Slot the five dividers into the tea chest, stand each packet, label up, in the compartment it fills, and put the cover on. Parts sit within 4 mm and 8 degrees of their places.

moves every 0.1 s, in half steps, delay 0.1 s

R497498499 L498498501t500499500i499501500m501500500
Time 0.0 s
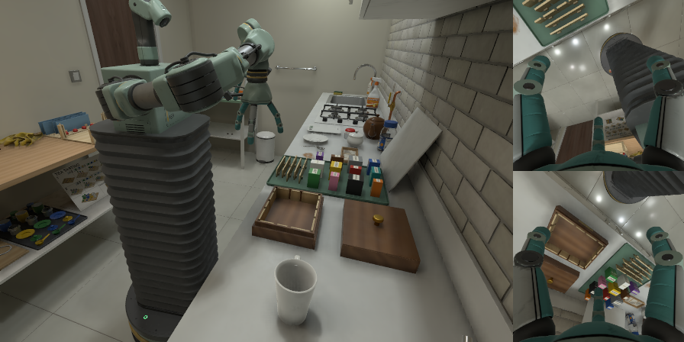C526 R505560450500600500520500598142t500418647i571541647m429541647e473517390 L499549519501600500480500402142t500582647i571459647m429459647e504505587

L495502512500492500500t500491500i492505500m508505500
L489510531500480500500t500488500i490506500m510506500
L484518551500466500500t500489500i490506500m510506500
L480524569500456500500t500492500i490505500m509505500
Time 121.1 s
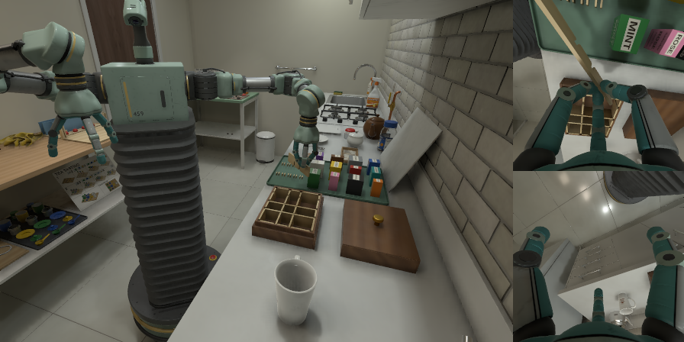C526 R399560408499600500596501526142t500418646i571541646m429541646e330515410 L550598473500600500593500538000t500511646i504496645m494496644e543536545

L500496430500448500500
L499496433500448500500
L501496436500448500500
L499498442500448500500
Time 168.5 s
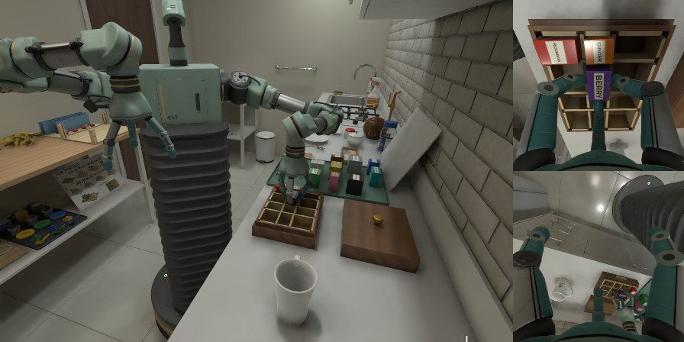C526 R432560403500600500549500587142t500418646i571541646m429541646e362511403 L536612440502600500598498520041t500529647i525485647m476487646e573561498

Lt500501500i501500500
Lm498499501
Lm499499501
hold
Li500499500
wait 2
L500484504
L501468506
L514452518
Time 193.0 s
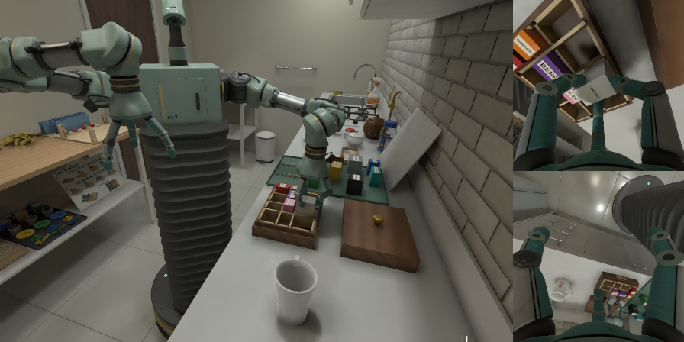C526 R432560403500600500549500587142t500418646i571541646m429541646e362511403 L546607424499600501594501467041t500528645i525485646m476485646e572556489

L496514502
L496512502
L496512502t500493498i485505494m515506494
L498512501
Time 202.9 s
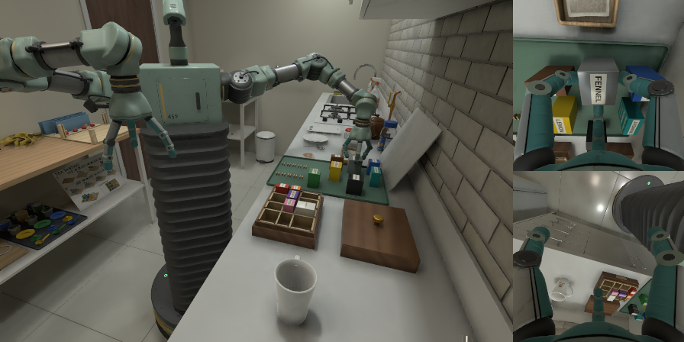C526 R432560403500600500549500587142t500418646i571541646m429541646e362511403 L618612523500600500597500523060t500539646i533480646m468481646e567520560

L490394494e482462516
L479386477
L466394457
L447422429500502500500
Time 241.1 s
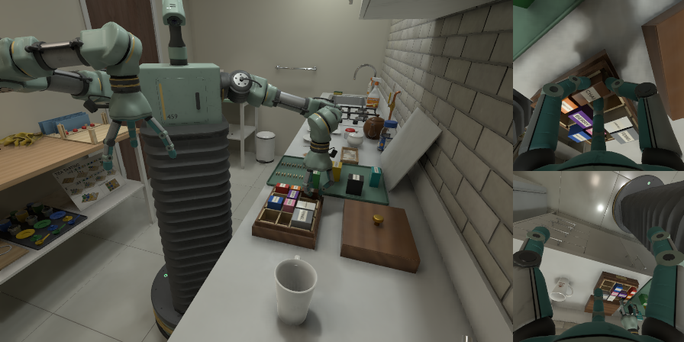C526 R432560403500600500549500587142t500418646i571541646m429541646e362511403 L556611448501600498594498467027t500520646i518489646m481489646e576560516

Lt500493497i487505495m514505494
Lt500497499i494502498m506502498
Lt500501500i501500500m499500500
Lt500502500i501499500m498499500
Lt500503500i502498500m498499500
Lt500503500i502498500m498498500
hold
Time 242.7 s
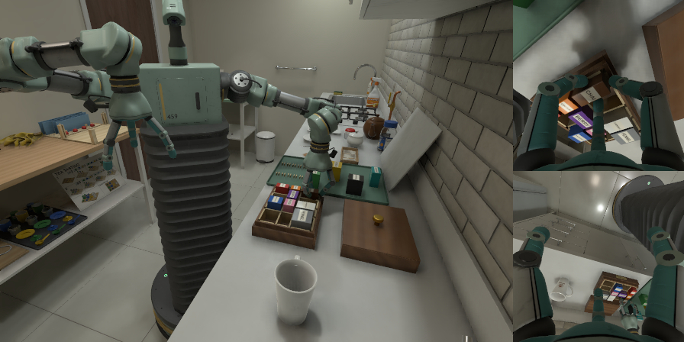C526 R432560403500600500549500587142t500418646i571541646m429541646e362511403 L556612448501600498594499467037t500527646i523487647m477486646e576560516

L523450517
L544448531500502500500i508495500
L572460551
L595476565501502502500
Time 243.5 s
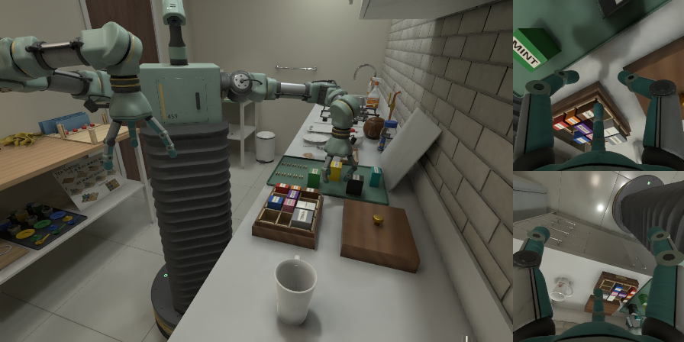C526 R432560403500600500549500587142t500418646i571541646m429541646e362511403 L578604461500600499594500466066t500541646i535479647m465480646e578544531

L602496571502502499500
L589496562
L573502552502502499500
L558508542
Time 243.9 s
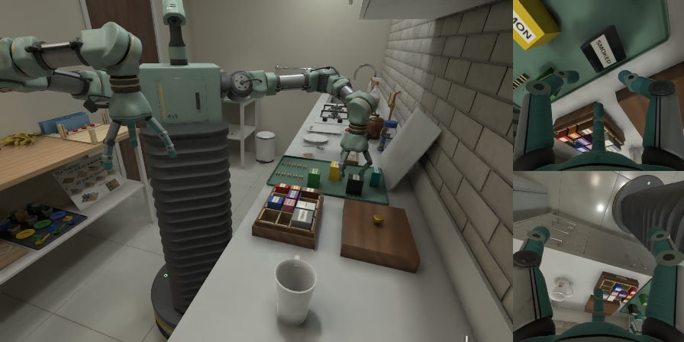C526 R432560403500600500549500587142t500418646i571541646m429541646e362511403 L594604472499600500594500465066t500541647i535479647m465480646e576531539

L541510531
L527508522
L514504513
L504502507
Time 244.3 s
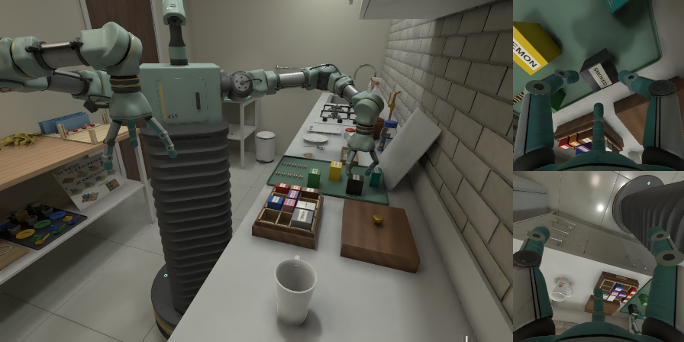C526 R432560403500600500549500587142t500418646i571541646m429541646e362511403 L601605476499600500593501464066t500541647i535479647m465480646e576528540

L500502504
hold
hold
hold
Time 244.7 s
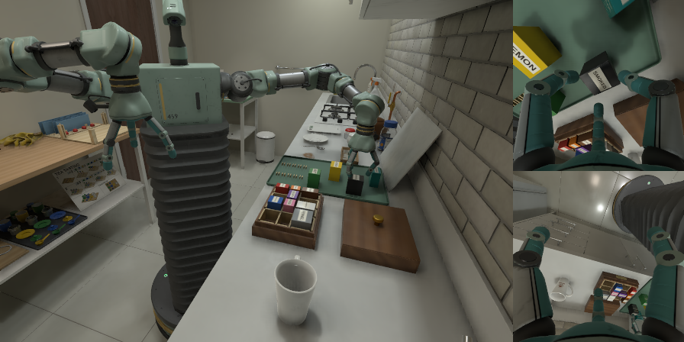C526 R432560403500600500549500587142t500418646i571541646m429541646e362511403 L602606477500600500593500464066t500541647i535479647m465480646e576528540

hold
hold
L495496503
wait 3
L498512501
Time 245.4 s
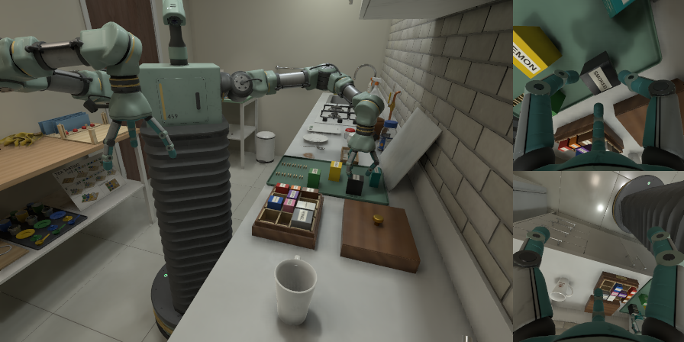C526 R432560403500600500549500587142t500418646i571541646m429541646e362511403 L601606477500600500593500464066t500541647i535479647m465480646e576528540

L500526500499500498500
L501536502
L499534503
L497524504
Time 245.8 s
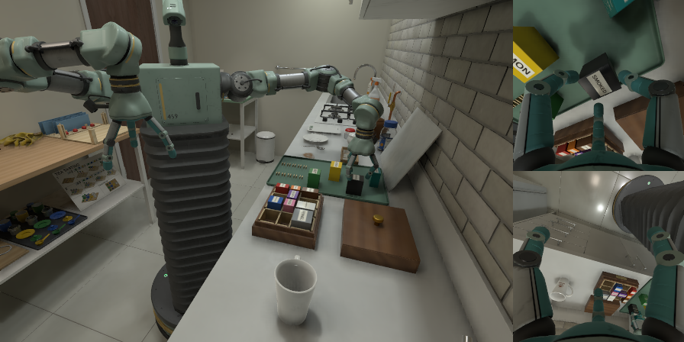C526 R432560403500600500549500587142t500418646i571541646m429541646e362511403 L602610477500600500593500464066t500541647i535479647m465480646e576530540

L496512502
hold
hold
hold
Lt500494500i496503500m504502500
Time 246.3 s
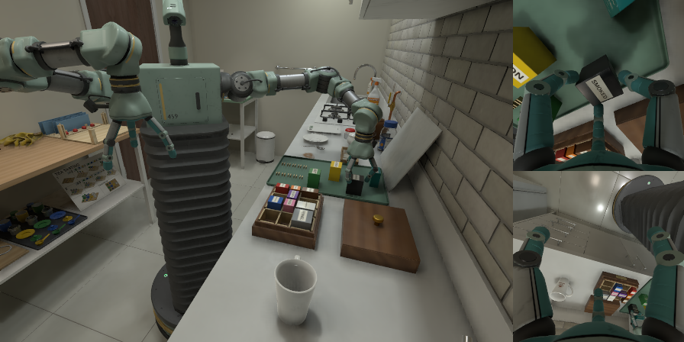C526 R432560403500600500549500587142t500418646i571541646m429541646e362511403 L602613477500600500593500464066t500541647i535479647m465480646e576531539

hold
Lt500494500i496503500m504502500
Lt500494500i496502500m504502500
Lt500496499i496502499
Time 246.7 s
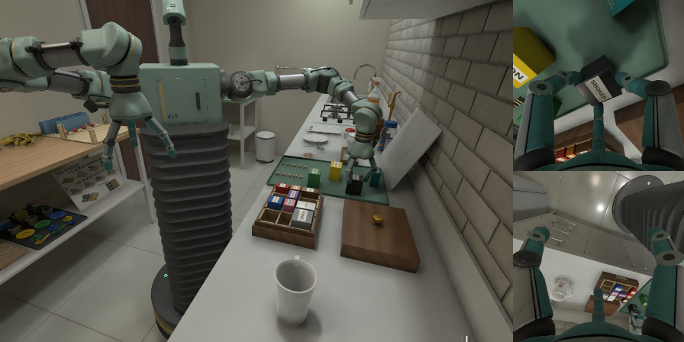C526 R432560403500600500549500587142t500418646i571541646m429541646e362511403 L602613477500600500593500464058t500536647i532482647m467481647e576531539

Lt500493498i491505498m509505498
Lt500490496i485508495m514508495
Li485508495m515508495
hold
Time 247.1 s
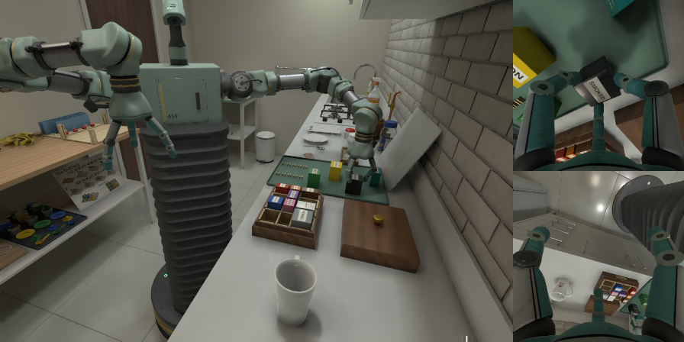C526 R432560403500600500549500587142t500418646i571541646m429541646e362511403 L602613477500600500593500464053t500533646i531483646m469483646e576531539

hold
L496478502m514506496
L496456502i486506496
L494420501
L487394498
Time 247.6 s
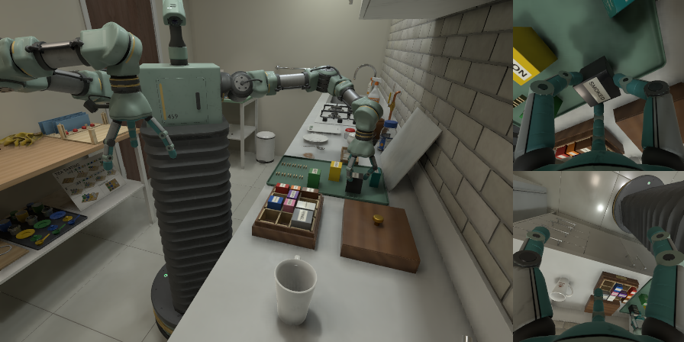C526 R432560403500600500549500587142t500418646i571541646m429541646e362511403 L602610477500600500593500464053t500532646i531483646m469483646e576530540

L472386485
L452396469
L426424449
L403450431
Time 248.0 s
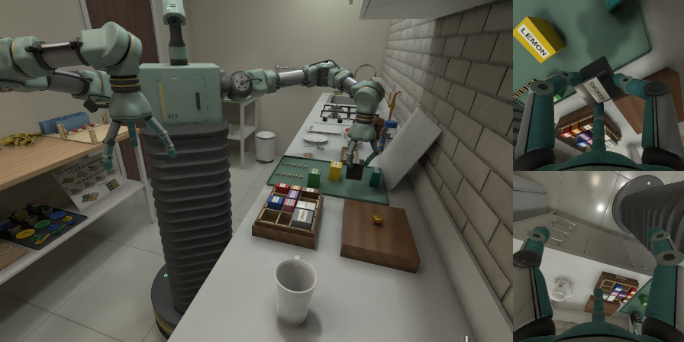C526 R432560403500600499549500587142t500418646i571541646m429541646e362511403 L596592473501600500593499464053t500532646i531483646m469483646e576526540

L387476422501498502500t500492498i485506495m515505495e517636425
L379488415e513648403
L374494410e506624386
L373494408500496500500e502578379
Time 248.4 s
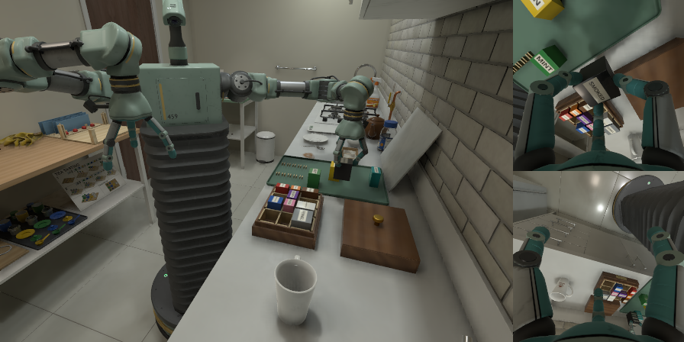C526 R432560403500600500549500587142t500418646i571541646m429541646e362511403 L581590461500600500594500465052t500532646i531483646m469482646e578541533

L377494411e500542383
L385494418e496516385
L398494427500498500500e495504399
L413496437i484505495e492500412
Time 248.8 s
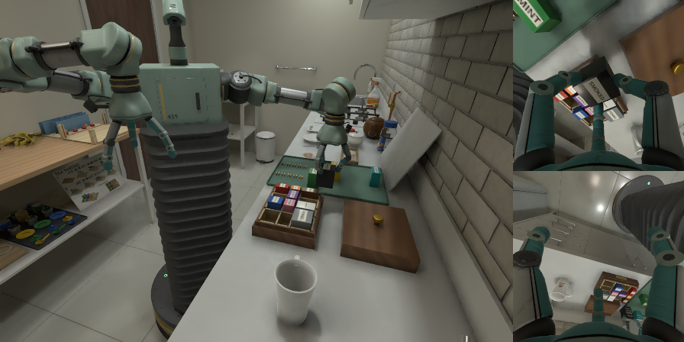C526 R432560403500600500549500587142t500418646i571541646m429541646e362511403 L561589446501600500594499467052t500532646i531483646m469482646e578551511

L428506449e492498428
L441516461e491504444
L457522473e492508459
L471520484
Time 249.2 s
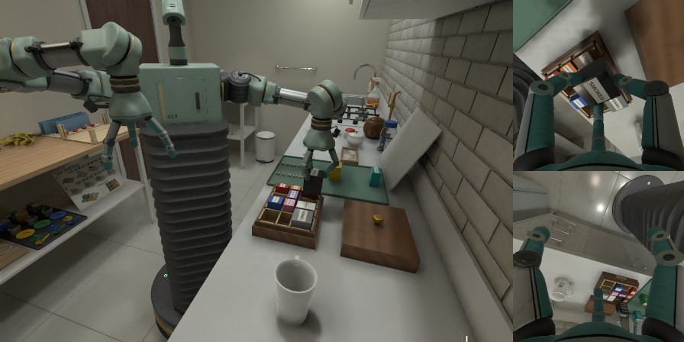C526 R432560403500600500549500587142t500418646i571541646m429541646e362511403 L552591439500600500594500467052t500532646i530482646m469482646e577550503

L484514490
L492506497
Lt500493498m516505495
hold
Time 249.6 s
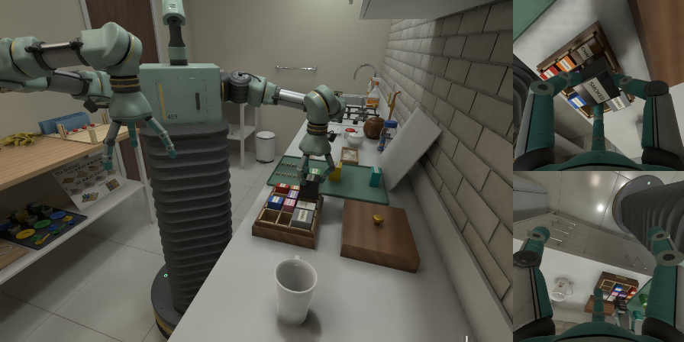C526 R432560403500600500549500587142t500418646i571541646m429541646e362511403 L549594437500600500594500467052t500532646i530482646m469482646e576552500

hold
L496496502
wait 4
L498498501500498500500
L498502501
L498508501501496502500
L498510501t500494498i484505495m516504495
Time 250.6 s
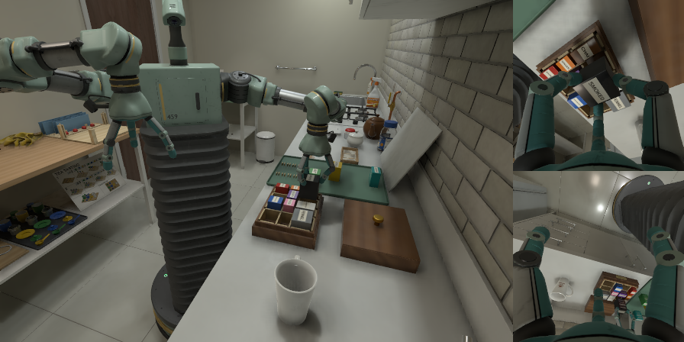C526 R432560403500600500549500587142t500418646i571541646m429541646e362511403 L549594437500600500595500468052t500532646i530482646m469482646e576552500

L498512501
L498512501
L497512504
L497512504
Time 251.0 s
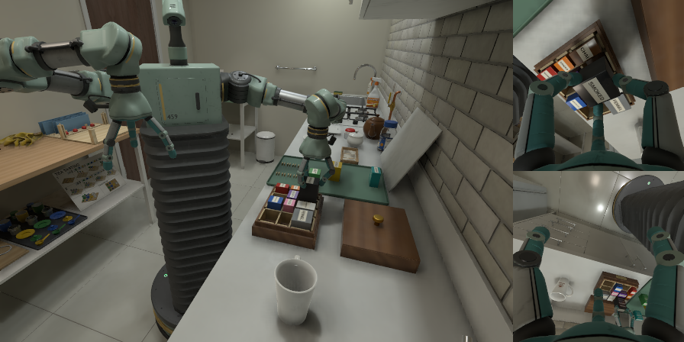C526 R432560403500600500549500587142t500418646i571541646m429541646e362511403 L550596437499600500595501469053t500532646i530482646m469482646e576553501

L497512504
L496512502
L496514502
L496514502
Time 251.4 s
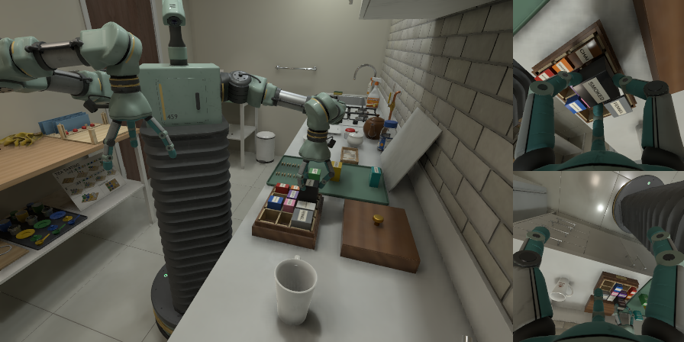C526 R432560403500600500549500587142t500418646i571541646m429541646e362511403 L550599437499600500595501469053t500532646i531482646m469482646e576554501

L496514502t500495499i484504495
L498512501
L498512501
L498512501
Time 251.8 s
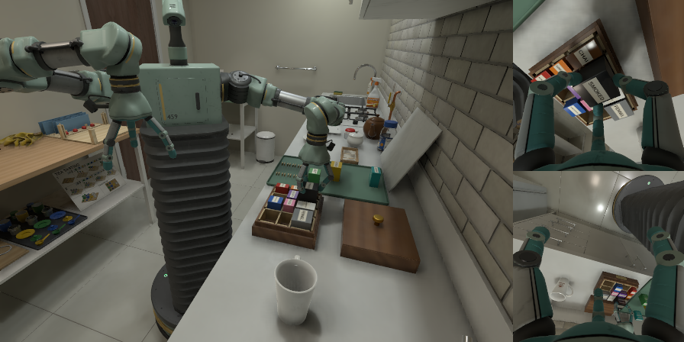C526 R432560403500600500549500587142t500418646i571541646m429541646e362511403 L550601437499600500595501469053t500532646i531482646m469482646e575556502

L496512502m516504496
L496496502
hold
hold
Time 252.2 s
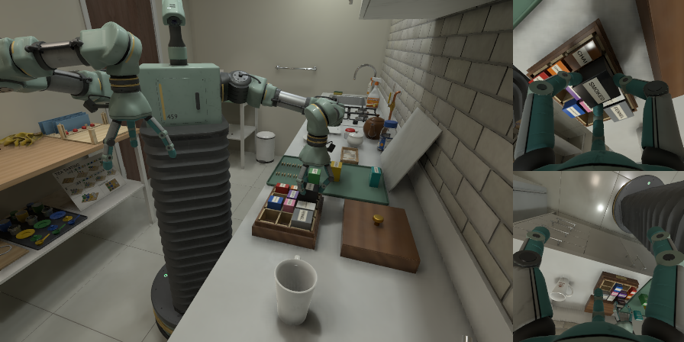C526 R432560403500600499549500587142t500418646i571541646m429541646e362511403 L550602437499600500595501469053t500532646i530482646m469482646e575556502

Lt500495499
hold
Lm517504495
L497496504
L496486502
L496474502
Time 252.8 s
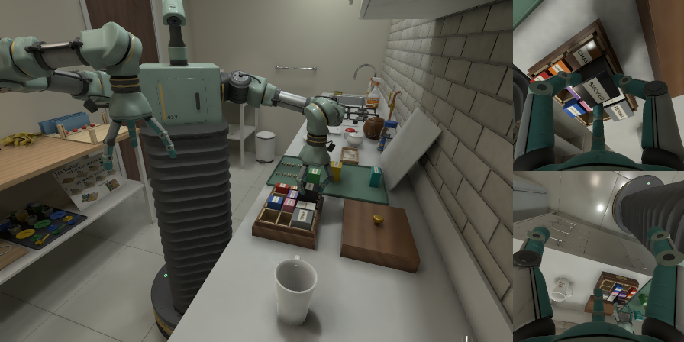C526 R432560403500600500549500587142t500418646i571541646m429541646e362511403 L550602437499600500595501469053t500532646i530482646m469482646e575556502

L496462502
L496458502
L496460502t500496499i484503496
L496468502
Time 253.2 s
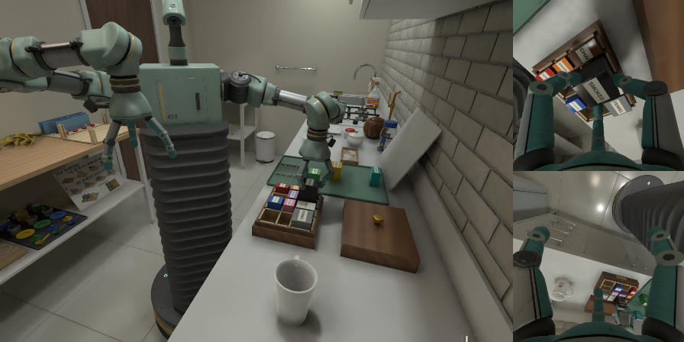C526 R432560403500600500549500587142t500418646i571541646m429541646e362511403 L549597437499600500595501469053t500532646i530482646m469481646e576554501

L496478502
Li483504495
hold
hold
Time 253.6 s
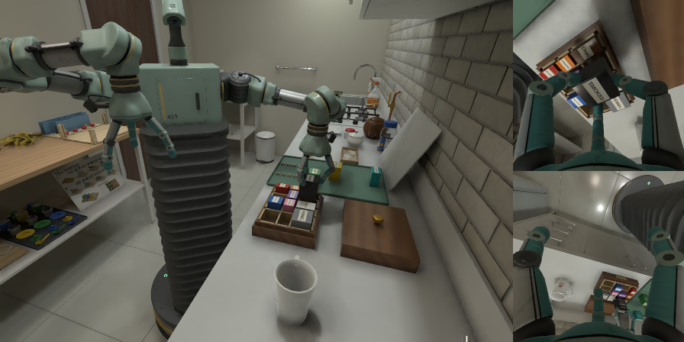C526 R432560403500600500549500587142t500418646i571541646m429541646e362511403 L549594437499600500595501469053t500532646i531481646m469481646e576552500

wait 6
L499498503
L501500502500502496500
L501504502
L501508502
L499510503
L499512503499500498500
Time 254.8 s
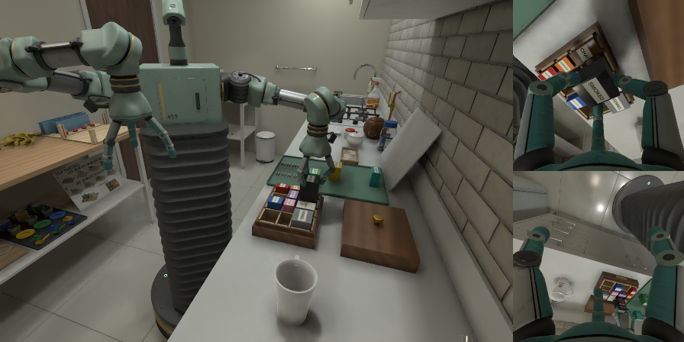C526 R432560403500600500549500587142t500418646i571541646m429541646e362511403 L550595437501600500595499468053t500532646i530481646m469481646e576552500

L498512501
L496512502
L496512502
L496512502
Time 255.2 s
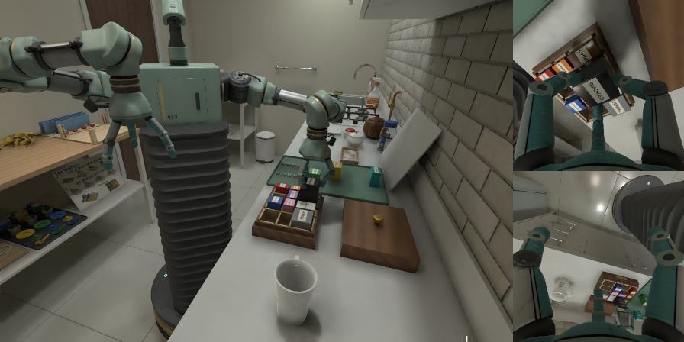C526 R432560403500600500549500587142t500418646i571541646m429541646e362511403 L550597437502600500595498468053t500532646i530481646m469481646e576554501

L496512502
L498512501
L498512501
L496514502
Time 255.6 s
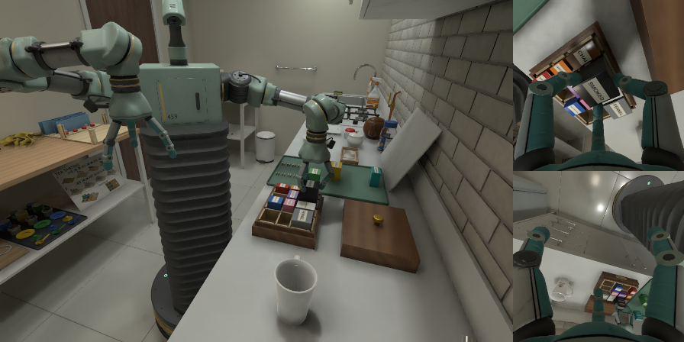C526 R432560403500600500549500587142t500418646i571541646m429541646e362511403 L550600437502600500595498468053t500532646i530481646m469481646e576554501

L496514502
L496512502
L498512501
L499512503
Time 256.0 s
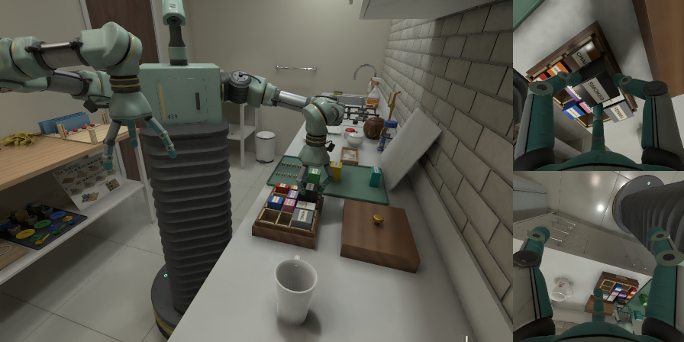C526 R432560403500600500549500587142t500418646i571541646m429541646e362511403 L550602437502600500595498468053t500532646i530481646m469481646e575556502

L497514504
L496512502
L496512502
L496512502
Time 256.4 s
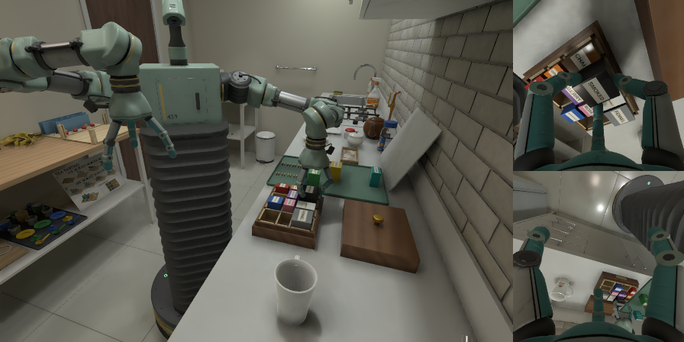C526 R432560403500600500549500587142t500418646i571541646m429541646e362511403 L550605437502600500595498468053t500532646i531481646m469481646e575557502

L496512502
L498510501
L498506501
hold
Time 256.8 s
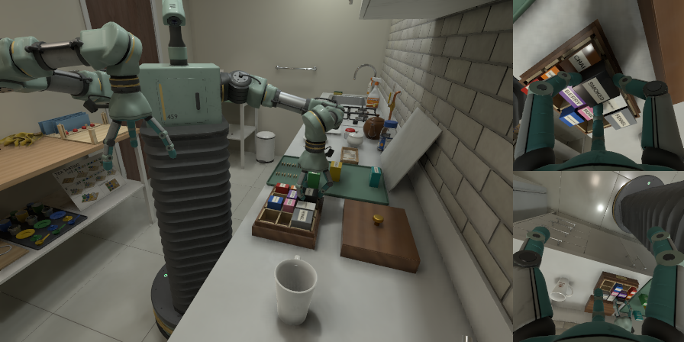C526 R432560403500600500549500587142t500418646i571541646m429541646e362511403 L550607437502600500595498468053t500532646i530481646m469481646e575558502

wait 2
Lt500497499i486504496m513504496
Lt500499500i494501499m506501499
Lt500501500i501500500m499500500
Lt500502500i502499500m499499500
Lt500503500i502498500m498498500
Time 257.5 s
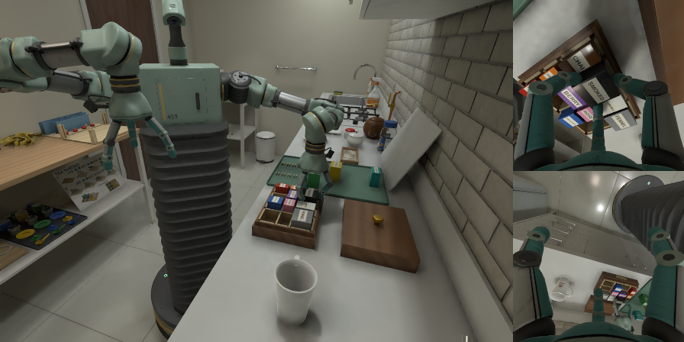C526 R432560403500600500549500587142t500418646i571541646m429541646e362511403 L550608437502600500595498468055t500532646i531481646m468481646e575558502

Lt500504500i503498500m497498500
Lt500507500i504497500m496497500
Li502500500m496498500
Lm497499500
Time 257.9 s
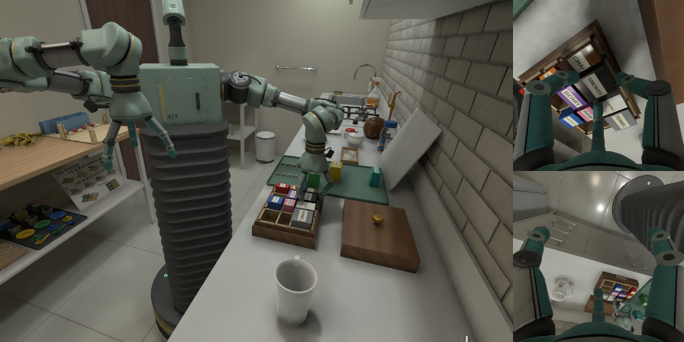C526 R432560403500600500549500587142t500418646i571541646m429541646e362511403 L550608437502600500595498468062t500537647i534479646m466479646e575558502

Lm500501500
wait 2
L499484512500504500500t500497500i497502500m504502500
L504474525500508500500i496502500m504502500
L511468551500516500500i498501500m502501500
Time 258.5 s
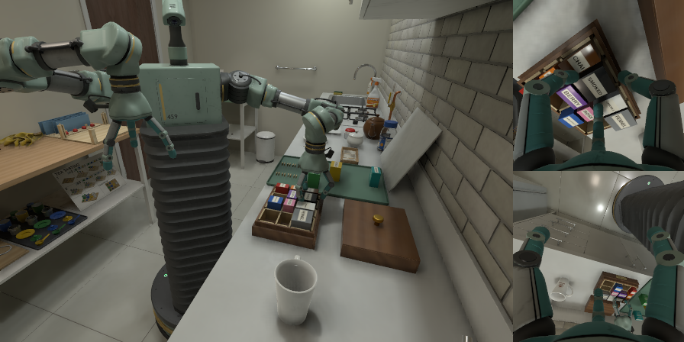C526 R432560403500600500549500587142t500418646i571541646m429541646e362511403 L550608437502600500595499468065t500541646i535480646m465479646e575558502

L519472576500522500500t500497500i497502500m503502500
L525482604500528500500t500493498i491505498m508505498
L531490624501530502500t500499500i500500501m500501500
L535494635501530502500i502499501
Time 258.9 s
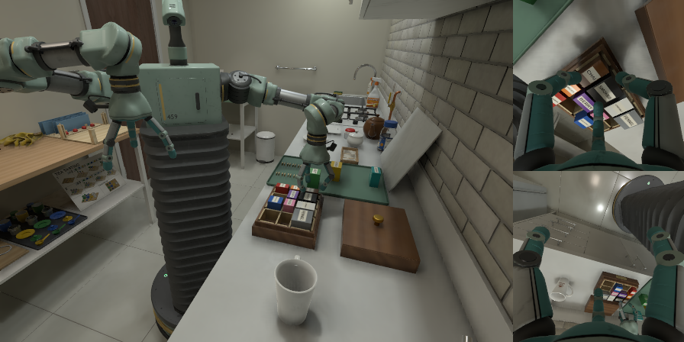C526 R432560403500600500549500587142t500418646i571541646m429541646e362511403 L553604447502600500591498458056t500536646i531482646m469482646e577553512

L537494639501530502500t500504501
L534494634501530502500
L531494624501530502500
L525496609499530503500
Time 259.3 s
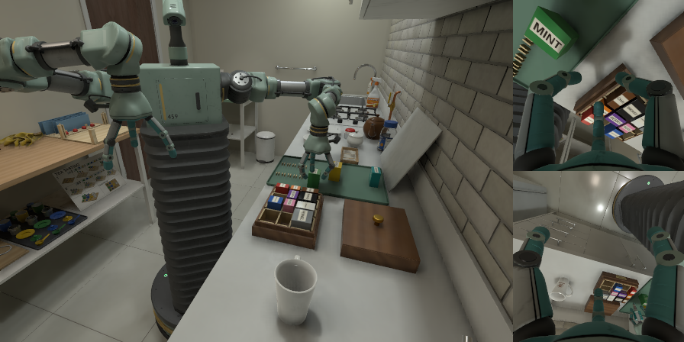C526 R432560403500600500549500587142t500418646i571541646m429541646e362511403 L559603468501600500583499444058t500537646i532482647m468482646e577538535

L522496594498530501500
L519502576498524501500
L515508562500518500500
L510510545
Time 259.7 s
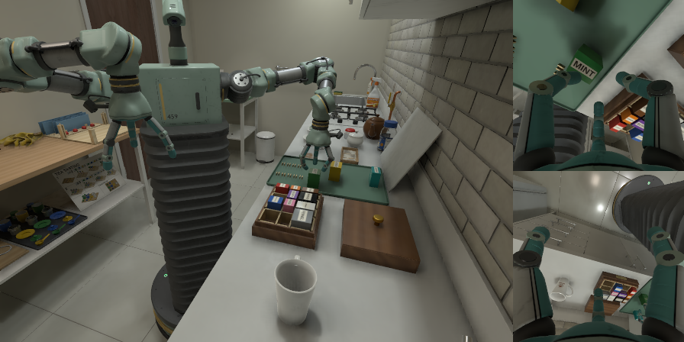C526 R432560403500600500549500587142t500418646i571541646m429541646e362511403 L563603483500600500572500431059t500538646i532481647m467482646e572521549

L507508530
L502504517500502500500
L500504509
hold
